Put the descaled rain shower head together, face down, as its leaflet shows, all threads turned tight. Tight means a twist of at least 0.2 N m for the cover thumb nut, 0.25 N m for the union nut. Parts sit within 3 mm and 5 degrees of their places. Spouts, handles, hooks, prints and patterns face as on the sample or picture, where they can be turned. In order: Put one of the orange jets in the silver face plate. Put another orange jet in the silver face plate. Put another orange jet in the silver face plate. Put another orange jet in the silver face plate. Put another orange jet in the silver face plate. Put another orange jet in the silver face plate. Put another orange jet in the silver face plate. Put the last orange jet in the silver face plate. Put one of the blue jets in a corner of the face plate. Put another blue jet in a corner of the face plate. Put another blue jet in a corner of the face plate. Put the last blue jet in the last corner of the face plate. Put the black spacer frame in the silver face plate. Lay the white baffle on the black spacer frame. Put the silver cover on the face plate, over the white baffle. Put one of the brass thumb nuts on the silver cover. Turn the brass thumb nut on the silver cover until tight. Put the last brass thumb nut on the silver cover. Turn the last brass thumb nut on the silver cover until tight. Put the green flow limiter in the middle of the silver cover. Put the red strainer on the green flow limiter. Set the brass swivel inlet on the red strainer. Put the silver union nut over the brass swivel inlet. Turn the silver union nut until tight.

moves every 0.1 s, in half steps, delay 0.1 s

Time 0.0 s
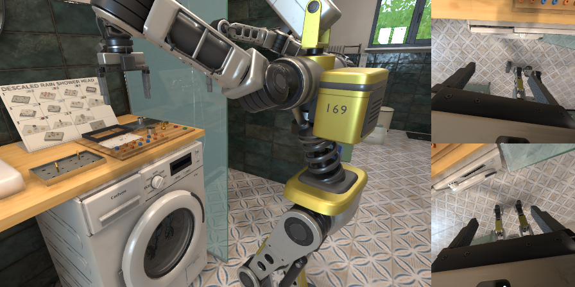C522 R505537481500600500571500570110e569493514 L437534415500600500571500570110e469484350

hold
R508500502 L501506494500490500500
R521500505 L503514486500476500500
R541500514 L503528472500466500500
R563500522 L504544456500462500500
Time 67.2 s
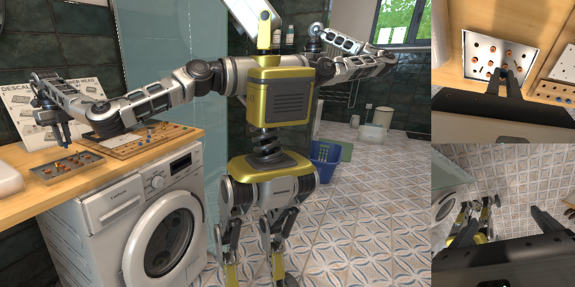C522 R608538519500600500597500526110e665516490 L366575432501600501556499583014e427543399

L427536443
L445544459
L471542479
L490530492
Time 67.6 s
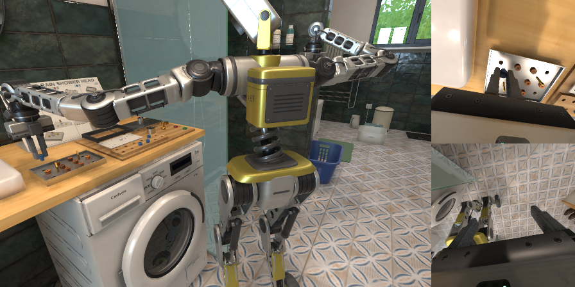C522 R608538519500600500597500526110e665516490 L353582422500600500556499583014e422537404

L498514499e499498498
Le499496498
hold
hold
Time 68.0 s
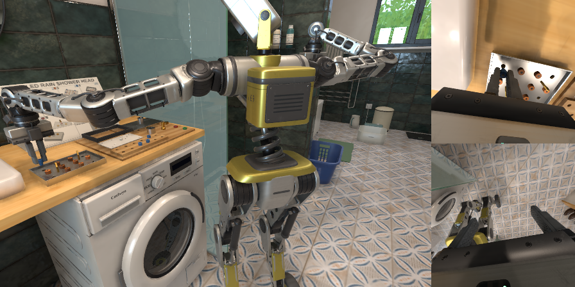C522 R608538519500600500597500526110e665516490 L352585421500600500556500583014e422537405

L500512500
L500524500
L500528500
L500526500
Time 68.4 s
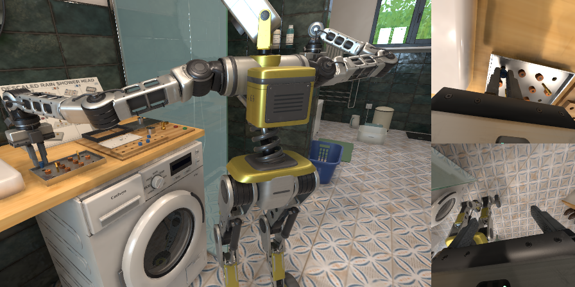C522 R608538519500600500597500526110e665516490 L352589421500600500556500583014e422538405

L500522500
L500518500
L501510502
hold
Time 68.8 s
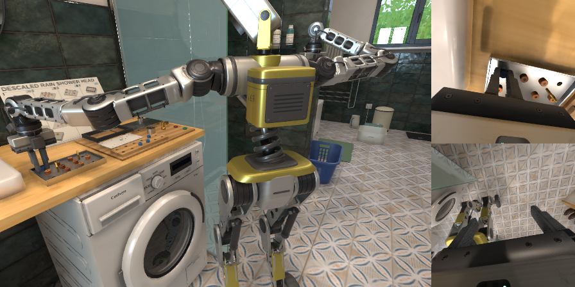C522 R608538519500600500597500526110e665516490 L352592421500600500556500583014e422539405

L500502500
hold
L500502500500500500513
hold
hold
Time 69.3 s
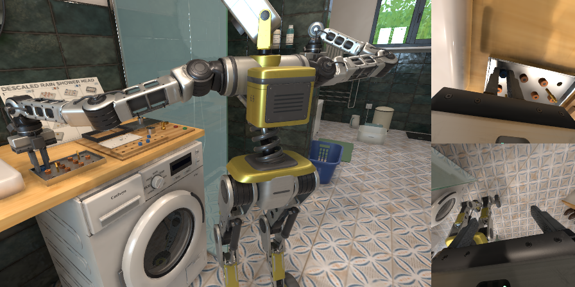C522 R608538519500600500597500526110e665516490 L352593421500600500556500583028e423540405

hold
L500496500
L500486500
L502470501
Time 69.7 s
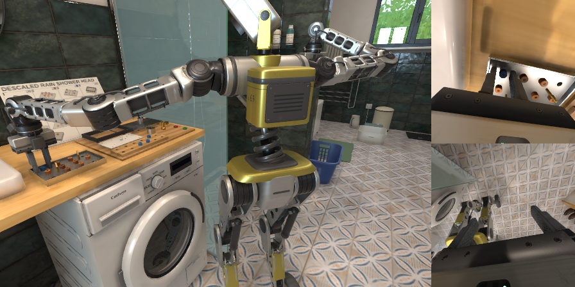C522 R608538519500600500597500526110e665516490 L352592421500600500556500583027e423540405

L511450509
L525436516
L548440533e515504473
L568454546e523514469
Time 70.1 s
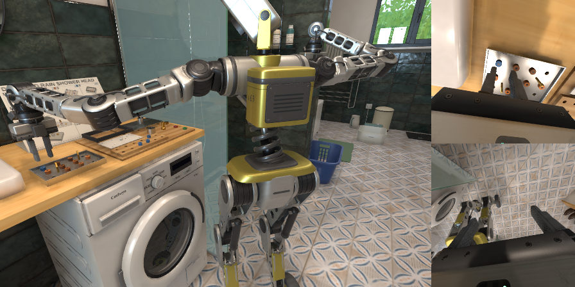C522 R608538519500600500597500526110e665516490 L358580425499600500556500583027e424539401

L581474555e526526472
L585488560e523528479
L587498559e521526484
L589502561
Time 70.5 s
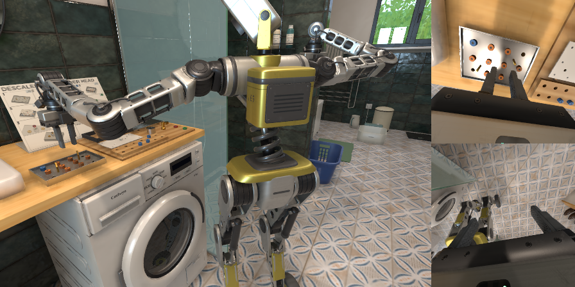C522 R608538519500600500597500526110e665516490 L373576436499600500556501583027e429543397

L589502561
L587502561
L587502561e502508501
L587502561e497488497
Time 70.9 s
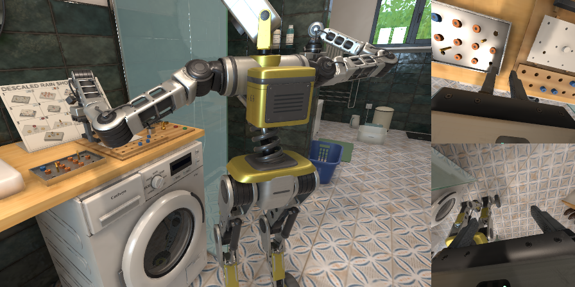C522 R608538519500600500597500526110e665516490 L391576448499600500556501583027e432548395

L587504561e492482500
L587508561e488488509
L585518562
L580530557
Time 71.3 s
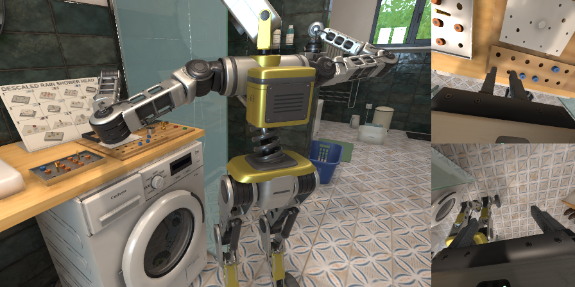C522 R608538519500600500597500526110e665516490 L409577461499600500556501583027e431546396

L561546541
L538556527
L518552514
L505536505
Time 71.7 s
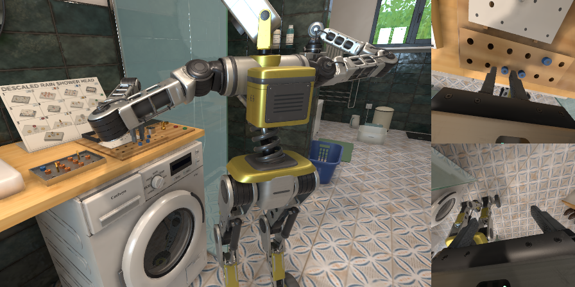C522 R608538519500600500597500526110e665516490 L420587468499600500556501583027e428545398

L500518500
L500506500
hold
hold
L500500500500500500473
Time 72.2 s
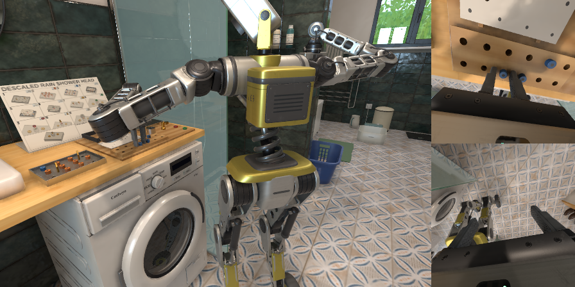C522 R608538519500600500597500526110e665516490 L421590469500600500556500583027e429546398

hold
hold
hold
L500494500
L500480500
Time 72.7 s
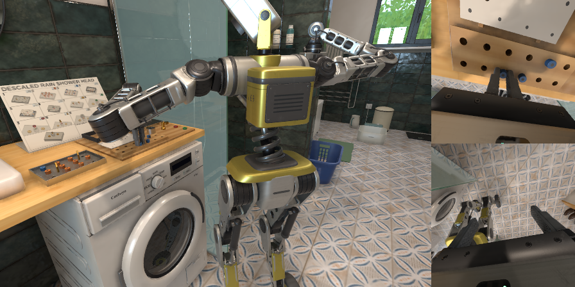C522 R608538519500600500597500526110e665516490 L421590469499600500556500583014e429546398

L493462498
L479444493
L457440485
L433452473
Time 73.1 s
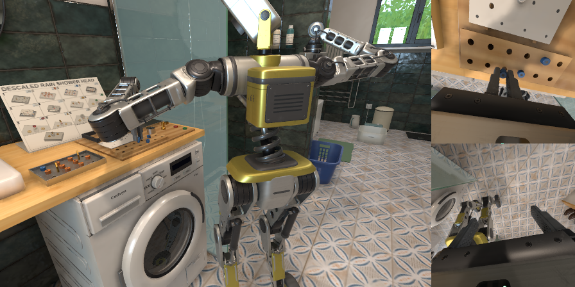C522 R608538519500600500597500526110e665516490 L419582468499600500556500583014e428546399

L416470465
L407486463
L405494462
L403500462
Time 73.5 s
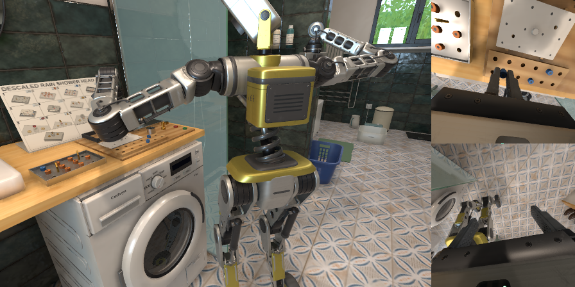C522 R608538519500600500597500526110e665516490 L400575460500600500556500583014e428545399

L403504462
L403510462
L412522466e486480510
L426538470e489482507
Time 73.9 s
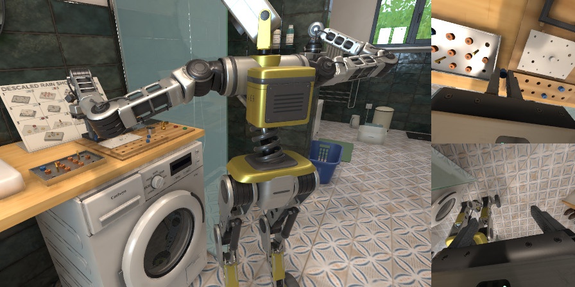C522 R608538519500600500597500526110e665516490 L380576452500600500556499583014e425542401

L449544479
L475540490
L493528498
L500514500500500500500
